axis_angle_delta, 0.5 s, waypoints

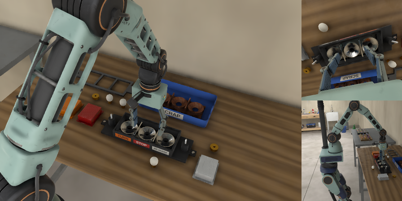R 479 -87 925, 0 1 -100, 1 100 1, 86. Base. Camera -139 -317 1660, 69 25 -68, 38 -93 4

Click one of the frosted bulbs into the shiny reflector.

position: 4.0 7.7 6.1; rotation: 0.00 -0.01 1.00 33.2; gripper: 4.6
base: 0.0 0.0 0.0
